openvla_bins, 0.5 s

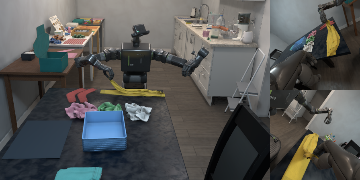R -211 -98 2234, 21 91 37, 98 -20 -6, 0, tips 16 46 122, 21 60 126, 4 58 125, -13 54 122, -27 55 110. L 420 -125 2190, -17 93 31, 88 1 47, 40, tips 15 -19 124, 21 -74 126, 4 -74 125, -12 -75 121, -28 -76 109. Base. Camera 1632, 2 -93 -37

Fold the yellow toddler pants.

105 180 153 128 118 155 1 128 128 128 128 128 128 128 128 128 128 128 128 128 128 128 111 139 132 134 125 115 79 128 127 128 128 129 128 128 128 128 128 130 128 129 130 128 128 128 128
